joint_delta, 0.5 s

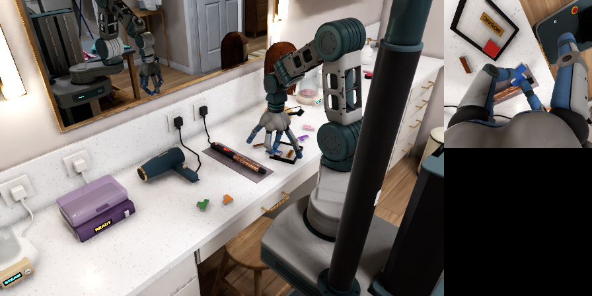R joints 60 -51 7 130 0 43 -114, 430 -185 93, 0 1 -100, -28 96 1, 16, tips 0 -16 157, 102 0 154, 0 19 157, -102 0 154. Torso joints 571. Base. Camera -237 628 774, 64 -54 -54, -66 -75 -4

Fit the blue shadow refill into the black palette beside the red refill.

R542594654355507490322485t500506497i495500502m500489495r505500502
